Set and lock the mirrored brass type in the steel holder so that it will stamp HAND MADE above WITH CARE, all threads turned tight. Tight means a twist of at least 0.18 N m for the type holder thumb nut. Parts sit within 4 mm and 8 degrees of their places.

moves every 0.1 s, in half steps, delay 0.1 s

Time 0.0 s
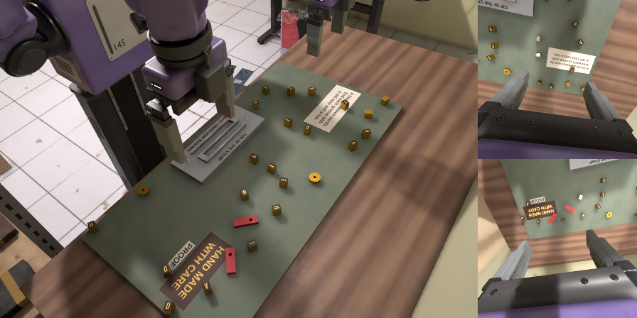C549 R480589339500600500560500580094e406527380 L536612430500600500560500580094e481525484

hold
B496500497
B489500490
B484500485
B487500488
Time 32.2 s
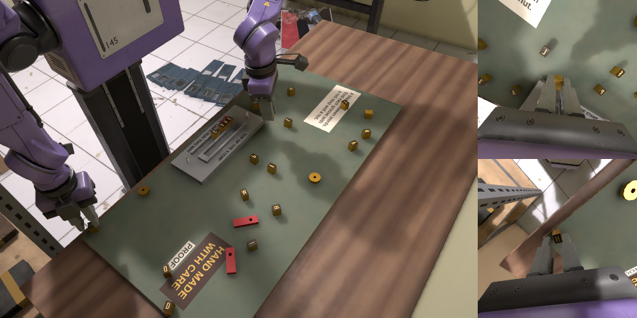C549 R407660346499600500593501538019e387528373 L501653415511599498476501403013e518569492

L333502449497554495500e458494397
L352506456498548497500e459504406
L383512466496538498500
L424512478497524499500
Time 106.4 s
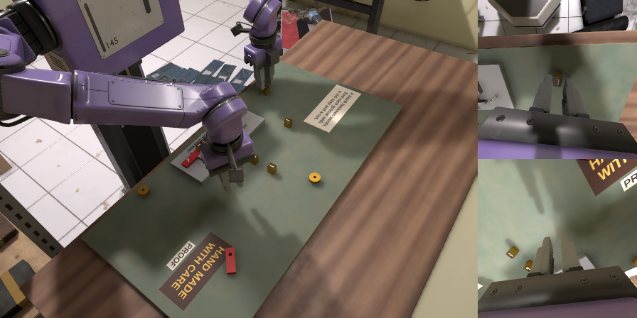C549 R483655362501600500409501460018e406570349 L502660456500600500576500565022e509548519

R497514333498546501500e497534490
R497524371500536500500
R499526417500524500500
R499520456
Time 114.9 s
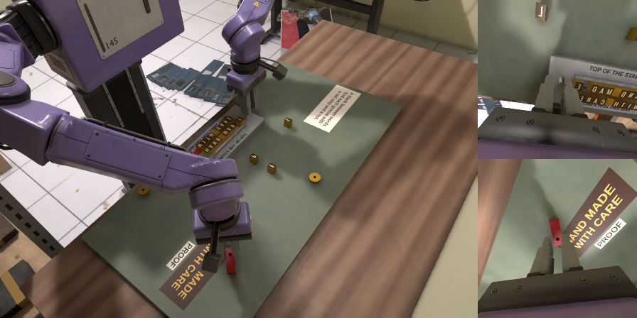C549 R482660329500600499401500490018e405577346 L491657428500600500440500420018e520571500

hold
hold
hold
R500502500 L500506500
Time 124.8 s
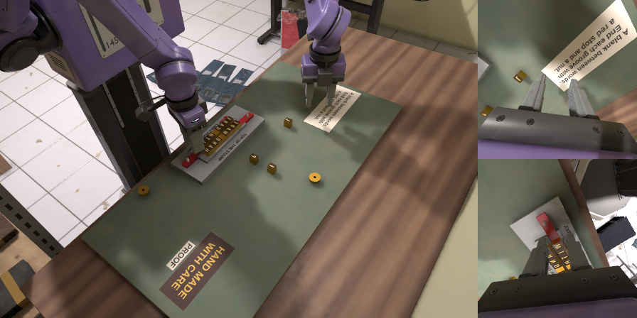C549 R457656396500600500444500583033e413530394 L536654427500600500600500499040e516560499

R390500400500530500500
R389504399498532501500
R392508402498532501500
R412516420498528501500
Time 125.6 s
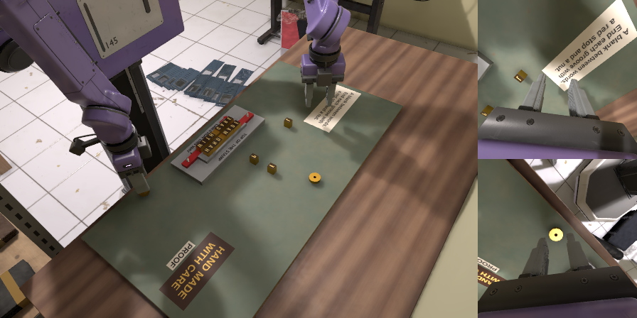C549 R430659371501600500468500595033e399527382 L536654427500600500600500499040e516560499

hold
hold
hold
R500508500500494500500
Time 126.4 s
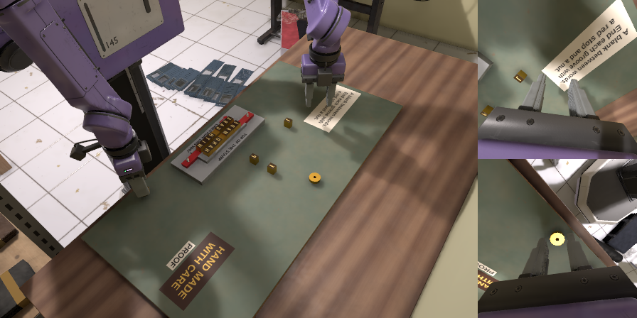C549 R430663371500600500465500594033e401528381 L536654427500600500600500499040e516560499

R500524500500498500500
hold
hold
hold
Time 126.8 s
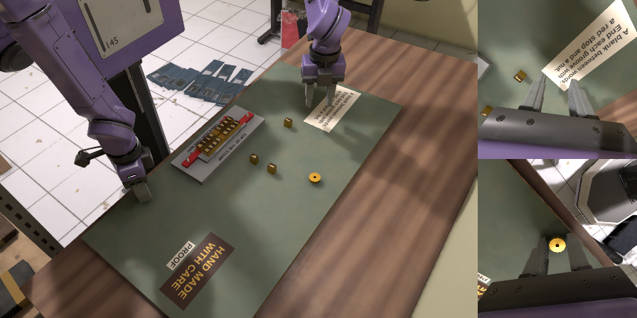C549 R430667371500600500464500593033e406532379 L536654427500600500600500499040e516560499

hold
R500500500500500500480 L500500500500500500494
hold
L500500500
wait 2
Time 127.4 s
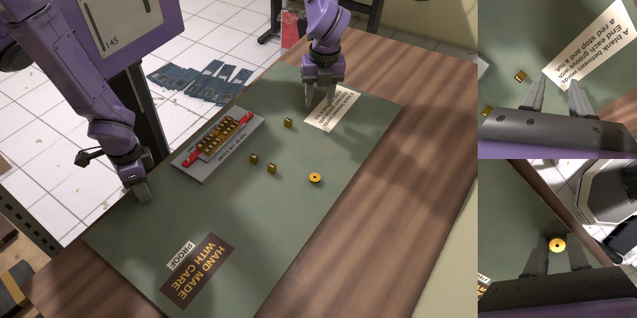C549 R430667371500600500464500593033e406532379 L536654427500600500600500499034e516560499

hold
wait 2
R500494500 L500500496
R500470500 L497500472
R500446500500496500500 L493502441
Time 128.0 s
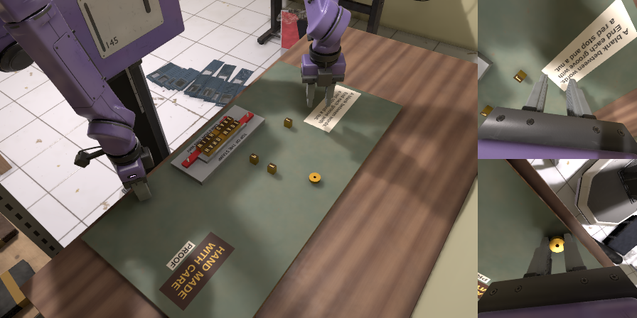C549 R430667371500600500464500593024e406532379 L536654427500600500600500499034e516560499

R505442504500476500500 L487504401e490524410
R510454508500450500500 L482506366e481536383
R517468513501418502500 L477508343e469550364
R525476518501396502500 L477510331e454562355
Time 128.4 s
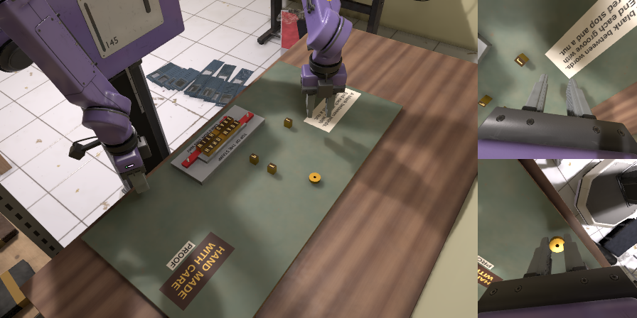C549 R430659371500600499455501589024e398527381 L534654415500600501600500499034e515563487

R531480521500384500500 L477512331e439576352
R533484524500380500500 L476514337e423596353
R534488526500378500500 L479520365
R535490528500376500500 L482528401
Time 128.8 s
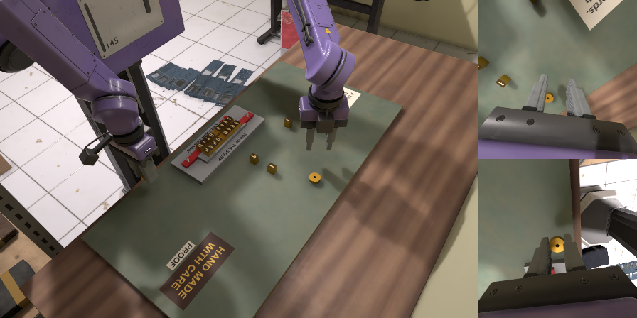C549 R434656374500600500413500549024e393528376 L531656389499600501600501499034e506574464

R537494527502376499500 L490524441
R538496528502376499500 L495516473
R538496528502374499500
R536498529500374500500
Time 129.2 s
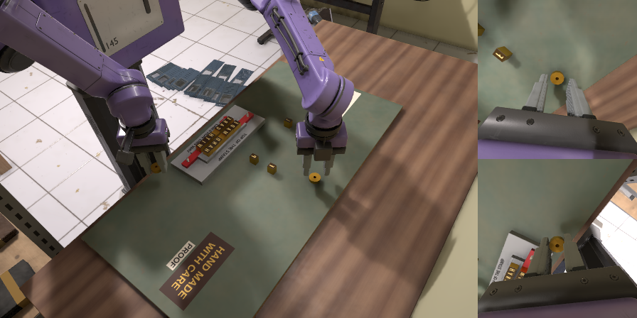C549 R440655379500600500401500484024e391532368 L529659377499600501600501499034e496587452

R536498529499374498500
R537500527499374498500
R537502527502374499500
R537502527502374499500
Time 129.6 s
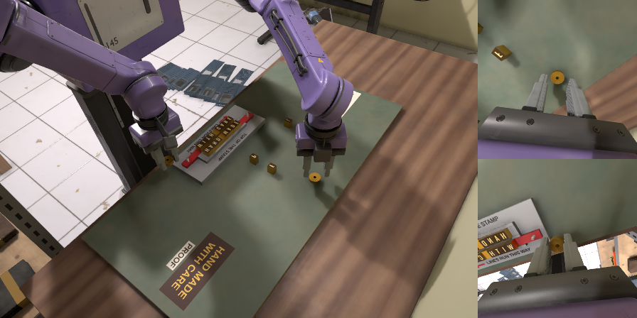C549 R446654383500600500434499425024e392539361 L529660376500600500600500499034e496587451

R535504528502374499500
R535506528500376500500
R528508523500394500500
R522510517500418500500
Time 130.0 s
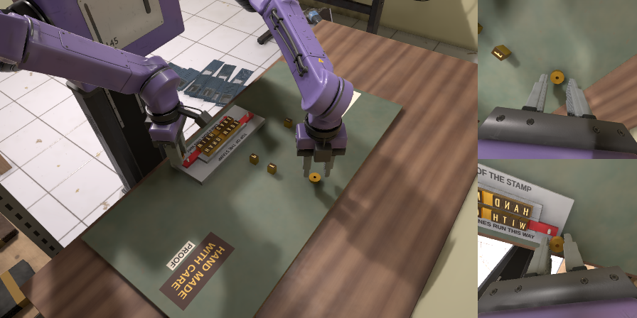C549 R452655387500600500496500400024e395547356 L529660376500600500600500499034e496587451

R513508511502450499500
hold
hold
hold
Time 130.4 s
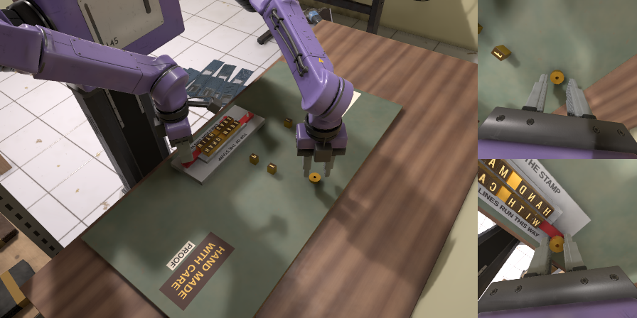C549 R454656389500600500532500405024e398551354 L529660376500600500600500499034e496587451

hold
hold
R498504501 L498508501
R498510501500498500500 L498516501
R498514501 L499534503499498498500
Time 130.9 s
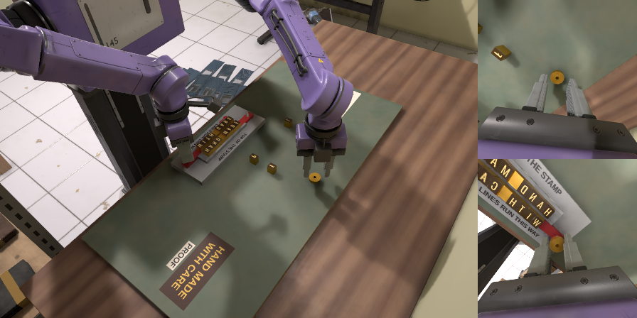C549 R454657389500600500533500405024e398551354 L529660376500600500600500499034e496587451

R500514500 L501546502
R500514500 L500540500
R500512500 L498526501500500500500
R500510500
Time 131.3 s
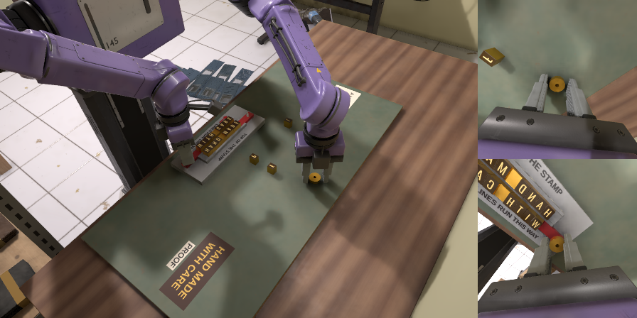C549 R454659389500600500533500406024e399552354 L529666377500600500600500500034e496590451

R500508500 L498502501
hold
R500504500
hold
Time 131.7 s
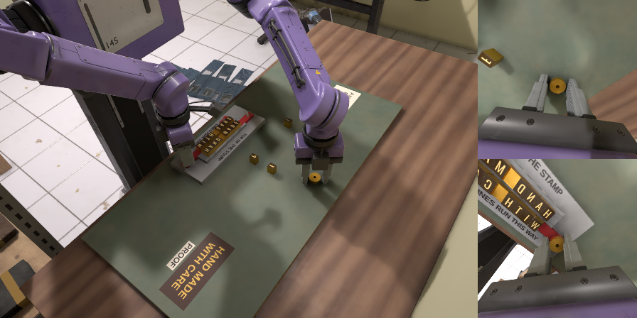C549 R454660389500600500533500406024e399553354 L529667377500600500600500500034e496591451

hold
L502500499500500500480
hold
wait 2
L500486500
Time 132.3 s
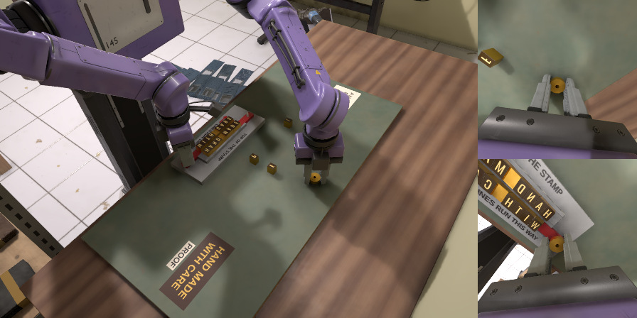C549 R454660389500600500533500406024e399553354 L529667377500600500600500499025e495591451

L500458500
L493436511500488500500
L476430531500468500500
L454442559500444500500e549380569
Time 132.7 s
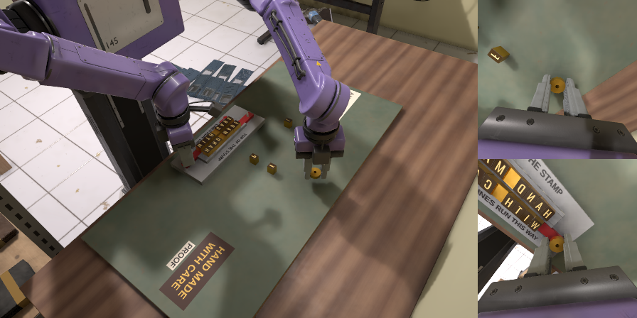C549 R454660389500600500533500406024e399553354 L528661377501600500600499502025e497587452

Re501506497 L430462589501424502500e543368586
L413478611499408503500e527364591
L402490627499400503500e507368585
L396496633502394503500
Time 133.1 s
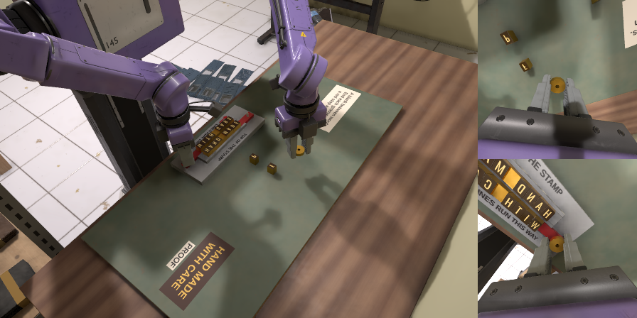C549 R454660389500600500533500406024e399553353 L518654390501600499591499541025e504567463

L395500636502392503500
L395502636502392503500
L397502635501392502500e432394541
L407506624501400502500
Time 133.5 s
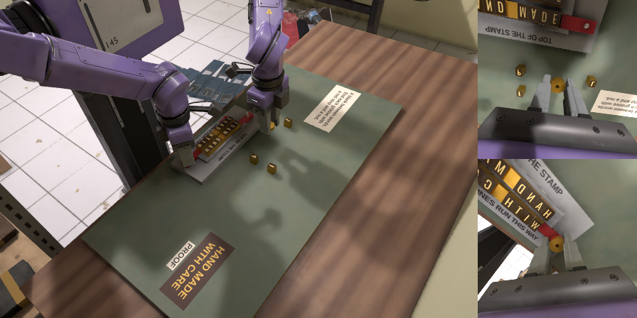C549 R454660389500600500533500406024e399553353 L502654410501600499555500583025e499547474

L426512601501418502500
L451514570501440502500
L474512539
L490506518
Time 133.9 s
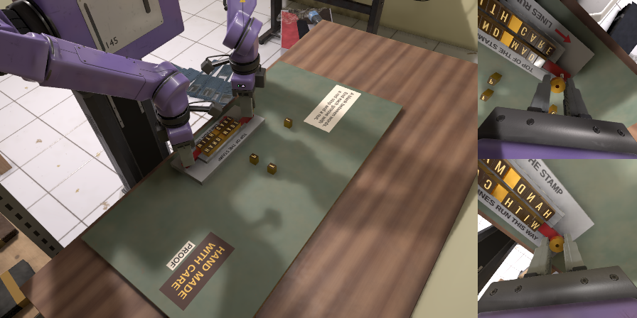C549 R454660389500600500533500406024e399553353 L491656425500600499515501599025e489535478

hold
hold
hold
L500506500
L501512497
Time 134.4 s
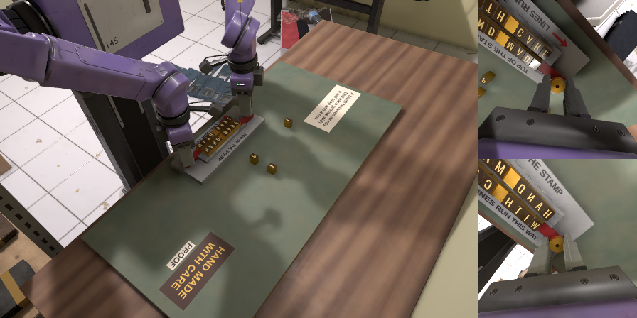C549 R454660389500600500533500406024e399553353 L490656427500600500511500599025e487534477

L501516497
L501514497
L500514500
L500512500
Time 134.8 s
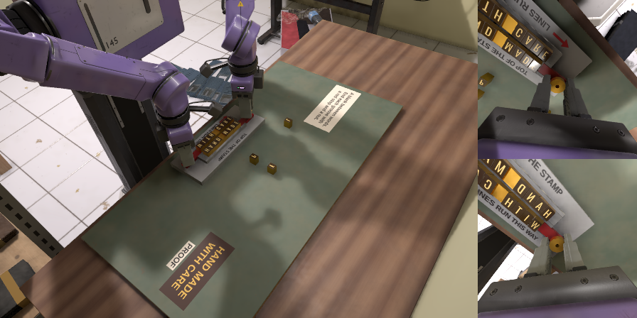C549 R454660389500600500533500406024e399553353 L490658427500600500511500599025e488535476

L500512500
hold
L500506500
hold
hold
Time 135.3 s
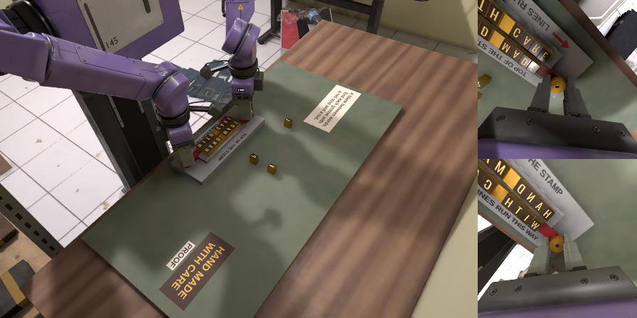C549 R454660389500600500533500406024e399553353 L490660427500600500511500599025e488536475

hold
R500504500500534500500 L500504500500534500500
R500504500500570500500 L500504500500572500500e537518519
R500504500498606501500 L500504500500610500500
R500504500498628501500e522460540 L500506500500632500500
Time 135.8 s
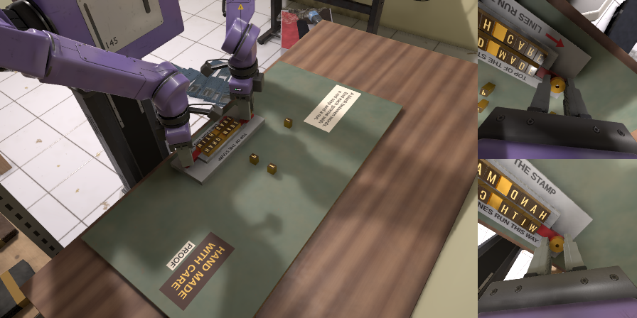C549 R454660389500600500514500401024e400552354 L490660427500600500531500595025e489537476

R500504500498640501500 L500506500500646500500
R500504500500646500500 L500506500500652500500e569550540
R500504500500648500500 L500506500500654500500
R500504500498648501500 L500506500500654500500
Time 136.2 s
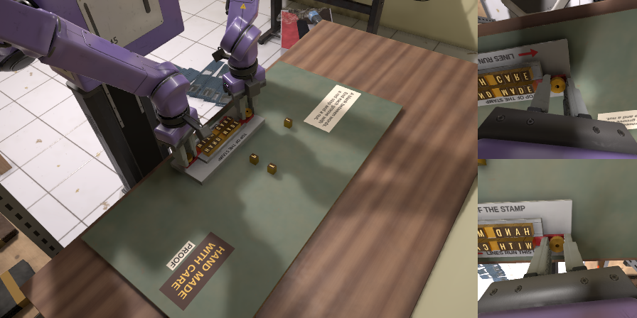C549 R454660389500600500444500417024e403545361 L490660427500600500588500547025e499542481

R500504500500648500500 L500506500500654500500e555558537
R500504500500648500500 L500506500500654500500
R500504500500648500500 L500506500500654500500e547560532
R500504500500648500500 L500506500500654500500
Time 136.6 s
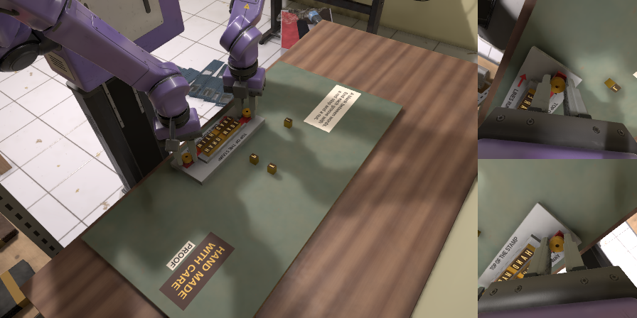C549 R454660389500600500402500481024e407538371 L490660427500600500594500467025e508550488

R500504500501648502500 L500506500500654500500e537558527
R500504500501648502500 L500506500500656500500
R500504500500648500500 L500506500500656500500e529556525
R500504500500648500500 L500506500500656500500
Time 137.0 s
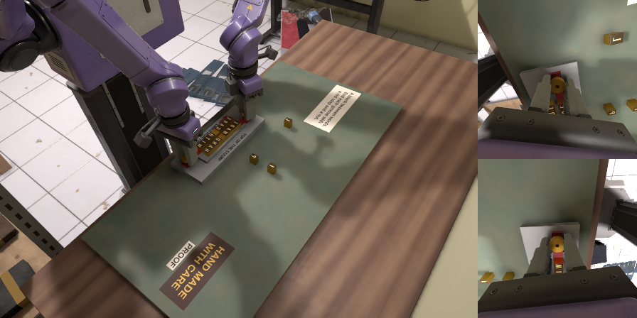C549 R454660389500600500417500556024e411533383 L490660427500600500540500408025e514558492

R500504500501650502500 L500506500500654500500e523552519
R500504500501650502500 L500506500500654500500
R500504500501648502500 L500506500500654500500e518550515
R500504500501648502500 L500506500500654500500
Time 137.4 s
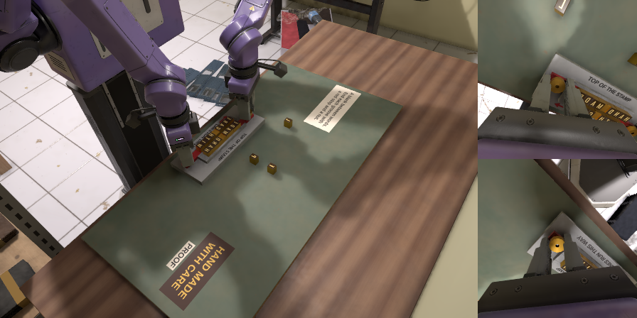C549 R454660389500600500482500598024e414531393 L490660427500600500460500408025e517565495

R500504500500648500500 L500506500500654500500
R500504500500648500500e512504535 L500506500500654500500e513544513
R500504500500648500500e508504516 L500506500500654500500
R500504500500646500500e504502502 L500506500500654500500
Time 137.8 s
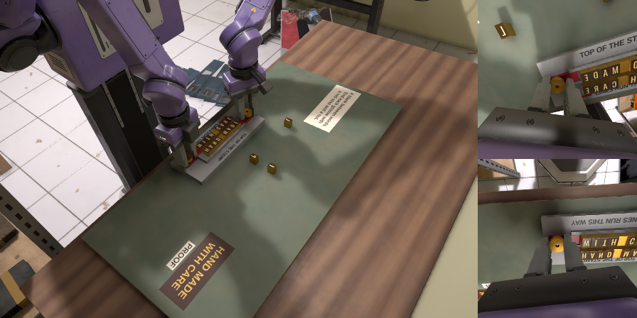C549 R454660389500600500557500582024e417531402 L490660427500600500406500467025e519571498

R500504500502638499500e503502501 L500506500500644500500
R500504500502622499500e503502498 L500506500500628500500
R500504500502586499500 L500506500500590500500
R500504500502550499500 L500506500500552500500
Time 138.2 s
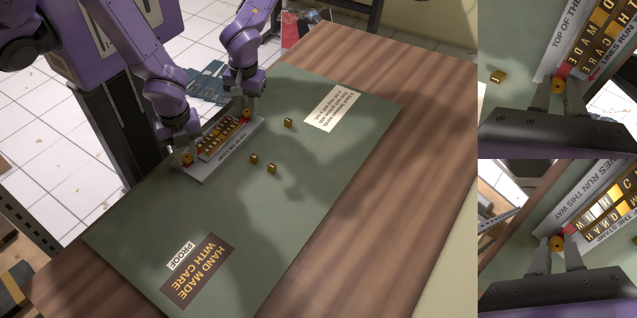C549 R454660389500600500597500524024e417531403 L490660427500600500408500540025e521577500

hold
hold
hold
hold
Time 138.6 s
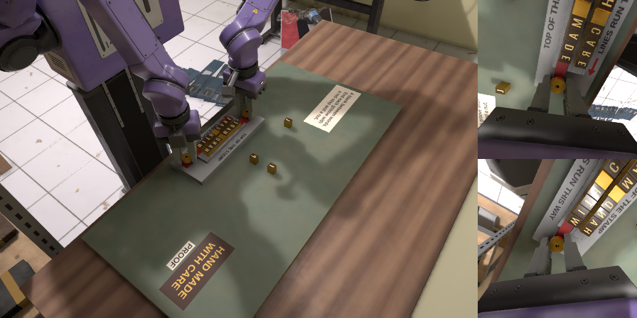C549 R454660389500600500599500510024e417531403 L490660427500600500416500554025e521578500

R500504500500502500510 L500506500500500500510
R500504500500500500507 L500506500500500500506
hold
hold
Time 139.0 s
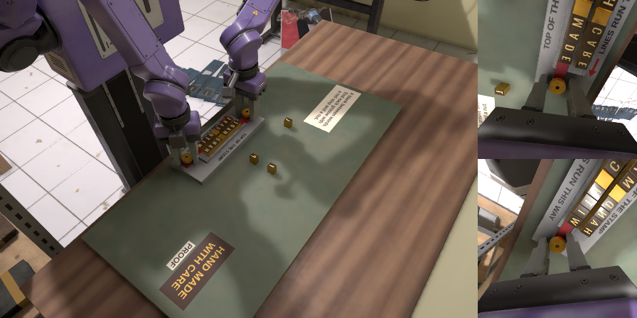C549 R455661389500600500600500510031e417531403 L490661427500600500416500554031e521579500

R498500501502494499500 L500498500500494500500
R498500501500466500500 L500500500500466500500
R500500500500430500500e490500464 L500500500500428500500
R500500500500392500500 L500500500500392500500
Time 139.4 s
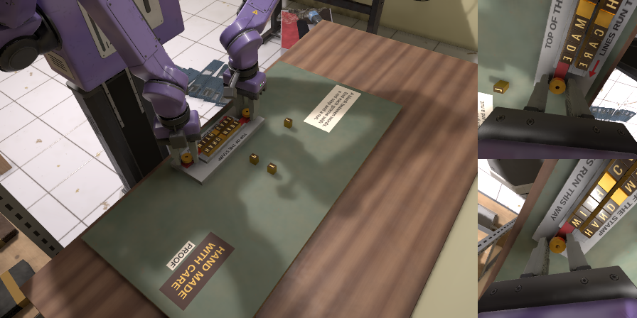C549 R454661389500600500598500518031e417531402 L490661427500600500411500546031e521578500

R500500500500366500500 L500498500500368500500e494472494
R500500500500354500500 L500498500500354500500
R500500500500348500500 L500500500500348500500e492466491
R500500500500346500500 L500500500500346500500
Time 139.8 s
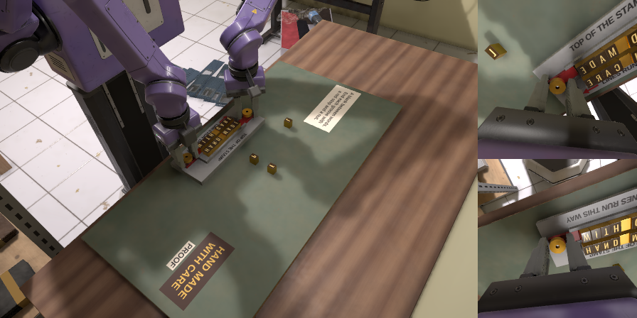C549 R454661389500600500564500577031e415532394 L490661427500600500402500479031e520574499

R500500500500346500500 L500500500500346500500e488462484
R500500500500346500500 L500500500500344500500
R500500500500346500500 L500500500500344500500e485460483
R502498499500346500500 L500500500500344500500
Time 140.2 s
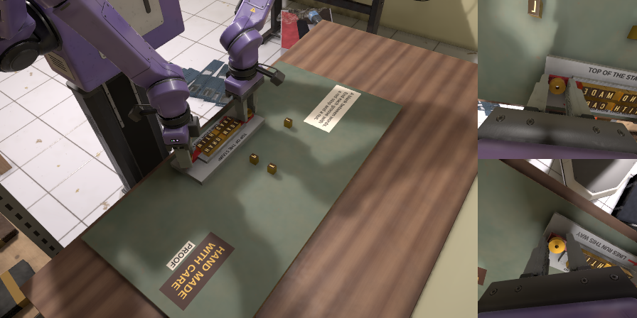C549 R454661390500600500485500599031e412533383 L490661427500600500450500414031e518568496

R502498499500346500500 L500500500500346500500e480458479
R502500499500348500500 L500498500500346500500
R499500498499348498500 L500498500500346500500e475454478
R499500498499346498500 L500498500500344500500
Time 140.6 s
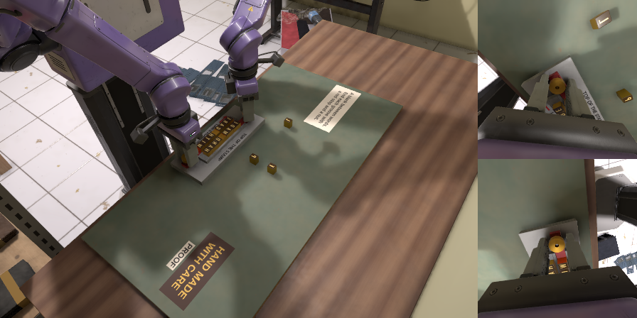C549 R454660390499600500417499556031e408538371 L490661427500600500530500405031e515561493

R500498500500346500500e468552428 L500500500500344500500e469454472
R500500500500346500500 L500500500501344502500
R502500499500346500500 L500500500501346502500
R501500497500346500500 L500500500500346500500e456450466
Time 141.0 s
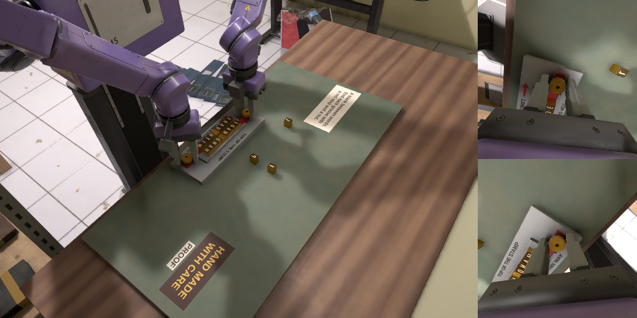C549 R454660390500600500403500476031e403546360 L490661427500600500591500459031e511553489

R500500500500346500500 L500498500500346500500
R500498500500346500500 L500498500500346500500
R500500500500346500500e478552460 L500498500500344500500e443452460
R500500500502346499500 L500500500500344500500
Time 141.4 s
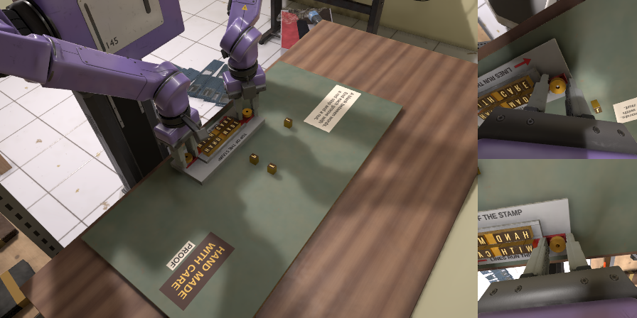C549 R455660389500600500453499412031e400554353 L490660427500600500592500540031e503545484

R500500500502348499500 L500500500500346500500
R500500500500356500500 L502500499500356500500
R500498500500372500500e485538479 L502498499500374500500e445474468
R500498500500410500500 L503498501500412500500
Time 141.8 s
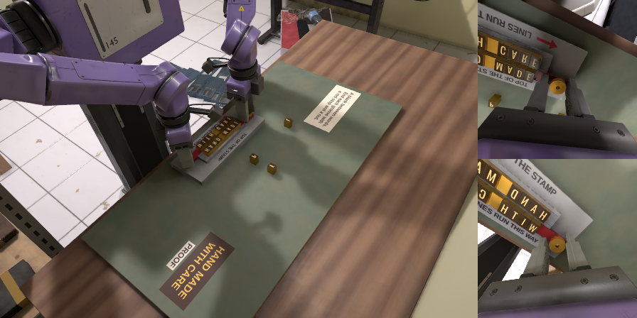C549 R454660389500600500531500405031e397561348 L490660427500600500534500594031e493538477

R500500500
L500500500500480500500
R500500500500494500500
R500500500
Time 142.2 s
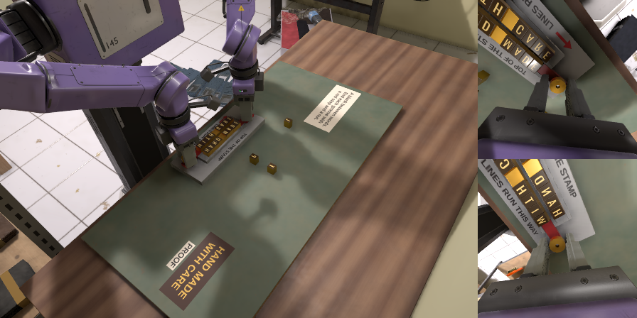C549 R454660389500600500558500418031e395565346 L490660427500600500505500600031e488536475

hold
R500500500500500500482 L500500500500500500483
hold
hold
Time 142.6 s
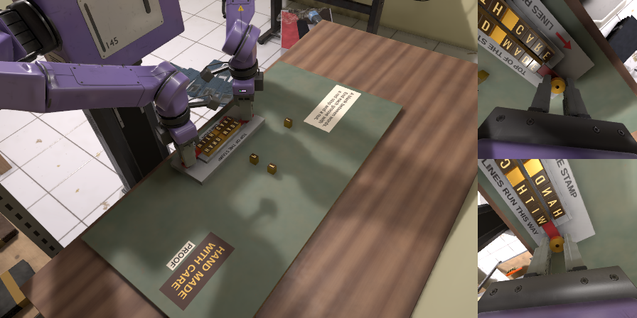C549 R454660389500600500558500419024e395565346 L490660427500600500504500600024e488536474

hold
R500500500500506500500 L500500500500506500500
R500500500500536500500 L500500500500536500500
R500500500500572500500 L500500500500572500500
R500500500500608500500e510470517 L500500500500610500500e552524532
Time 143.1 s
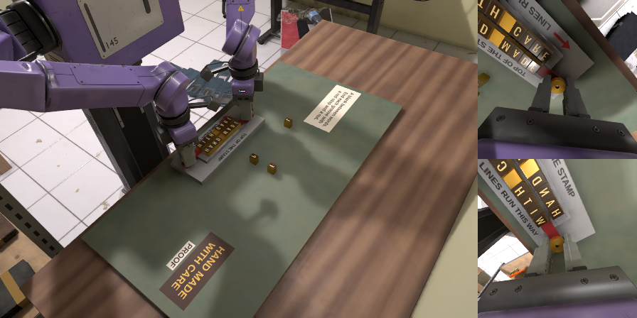C549 R454660389500600500551500414024e395564346 L490660427500600500513500599024e488537475

R500500500500632500500 L500500500500632500500
R500500500500646500500 L500500500500646500500
R500500500500652500500e518454529 L500500500500652500500e569548545
R500500500500654500500 L500500500501654502500
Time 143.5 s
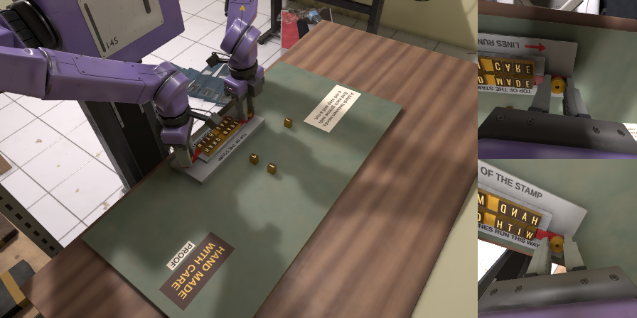C549 R454660389500600500484500401024e397559349 L490660427501600500574499568024e496540479

R500500500500656500500e520454537 L500500500501654502500
R500500500500656500500 L500500500501654502500
R500500500500656500500 L500500500500654500500e551556537
R500500500500654500500 L500500500500654500500
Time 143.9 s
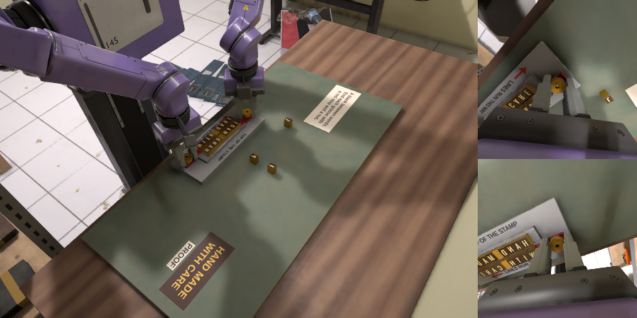C549 R454660389500600500416500446024e400551355 L490660427500600500600500491024e506548486

R500500500500654500500e525450557 L500500500500654500500e540556532
R500500500500654500500 L500500500500654500500
R500500500500656500500 L500500500500654500500e531554528
R500500500500656500500 L500500500500654500500
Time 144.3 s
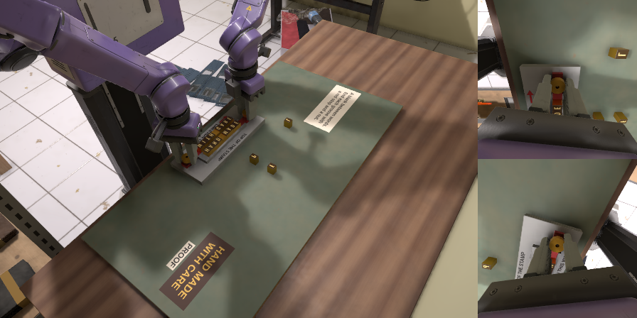C549 R454660389500600500403500525024e404543364 L490660427500600500560500420024e513557491

R500500500500656500500 L500500500500656500500e523548523
R500500500500654500500 L500500500500656500500
R500500500500654500500 L500500500500656500500e519548519
R500500500500654500500 L500500500500654500500
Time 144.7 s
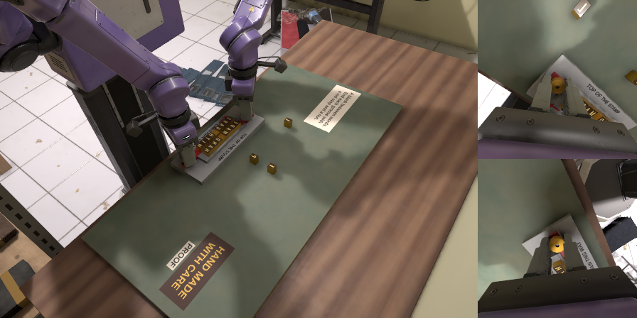C549 R454660389500600500455500589024e409536375 L490660427500600500481500402024e517564495

R500500500500654500500 L500500500500654500500e516546518
R500500500500654500500 L500500500500654500500
R500500500500654500500 L500500500500654500500e512544512
R500500500500654500500 L500500500500656500500
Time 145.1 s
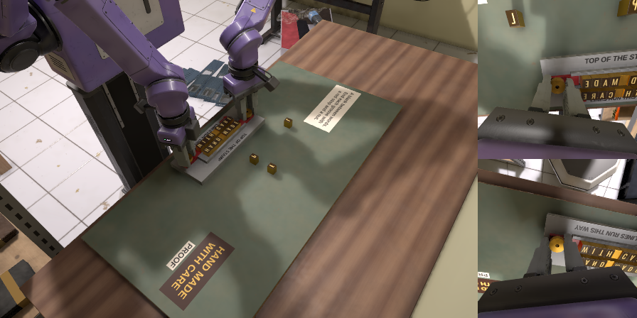C549 R454660389500600500536500593024e412532388 L490660427500600500415500448024e519571498

R500500500500652500500 L500500500500654500500
R500500500500644500500 L500500500500644500500e507536512
R500500500500626500500 L500500500500628500500
R500500500500588500500 L500500500500590500500
